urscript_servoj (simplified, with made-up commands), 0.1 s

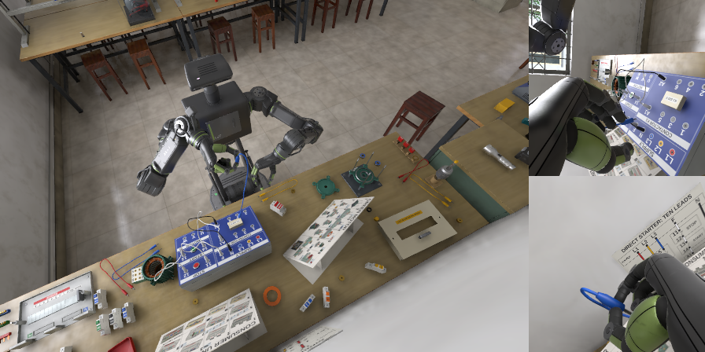R joints 100 32 -45 109 49 -87 128, 512 -65 1404, 55 80 -23, 83 -56 0, 0, tips 18 36 106, 19 56 107, 6 45 63, -10 43 56, -22 42 51. L joints 78 29 -44 97 103 -84 -71, 471 24 1148, 47 -35 -81, 59 81 -1, 26, tips 15 -26 125, 21 -67 125, 4 -67 125, -13 -67 122, -28 -69 109. Torso joints 414. Base. Camera 926 -163 2018, -47 20 -86, 45 89 -4
right: servoj([1.7395, 0.5503, -0.7843, 1.9101, 0.8531, -1.5168, 2.2342])
right: rq_move(255)
right: set_thumb([0.018, 0.036, 0.106])
right: set_index([0.019, 0.056, 0.107])
right: set_middle([0.006, 0.045, 0.063])
right: set_ring([-0.010, 0.043, 0.056])
right: set_little([-0.022, 0.042, 0.051])
left: servoj([1.3633, 0.5012, -0.7737, 1.6846, 1.8000, -1.4706, -1.2381])
left: rq_move(187)
left: set_thumb([0.015, -0.026, 0.125])
left: set_index([0.021, -0.067, 0.125])
left: set_middle([0.004, -0.067, 0.125])
left: set_ring([-0.013, -0.067, 0.122])
left: set_little([-0.028, -0.069, 0.109])
set_torso([0.414])
set_base([0.000, 0.000, 0.0000])

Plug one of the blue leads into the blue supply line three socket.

right: servoj([1.7418, 0.5464, -0.7867, 1.9090, 0.8509, -1.5188, 2.2359])
right: set_thumb([0.019, 0.046, 0.102])
right: set_index([0.021, 0.046, 0.102])
right: set_middle([0.006, 0.044, 0.063])
right: set_ring([-0.010, 0.042, 0.056])
right: set_little([-0.021, 0.041, 0.052])
left: servoj([1.3613, 0.5043, -0.7713, 1.6860, 1.8021, -1.4707, -1.2398])
left: rq_move(186)
left: set_middle([0.004, -0.066, 0.125])
left: set_little([-0.028, -0.068, 0.109])
set_base([-0.002, -0.012, -0.0054])
